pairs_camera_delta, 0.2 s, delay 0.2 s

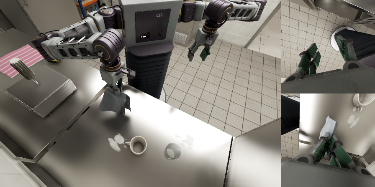R -112 -20 567, -8 54 84, -50 71 -50, 4. L 316 -210 703, -2 57 82, -100 4 -5, 62. Camera 705, 2 -57 -82

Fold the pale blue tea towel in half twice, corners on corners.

R: position x=+4 y=-5 z=-8 rotation rx=+4.5 ry=-7.2 rz=+4.9 grip=-4 | L: position x=+0 y=+0 z=+0
